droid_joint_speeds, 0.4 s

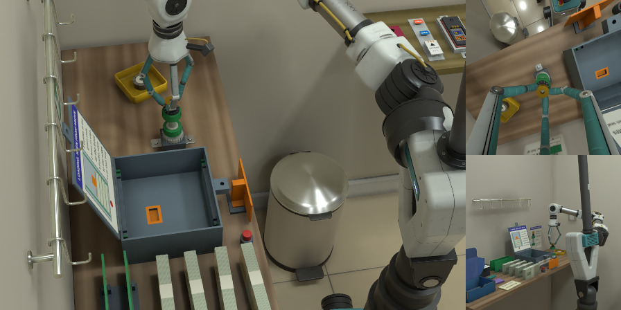R joints 118 60 -95 91 -80 102 166, 545 -312 140, 0 0 -100, 69 72 0, 23, tips 0 -19 199, 8 15 197, -12 13 198. Torso joints 250. Base. Camera 495 790 1276, -5 -64 -77, -100 4 4

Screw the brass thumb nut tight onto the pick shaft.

[0.00, 0.00, 0.00, 0.00, 0.00, 0.00, 0.03, 0.97, 0.000, 0.001, -0.001, 0.044, -0.019, 0.016, 0.001, 0.012, 0.002, 0.000, 0.000, 0.000, 0.000]
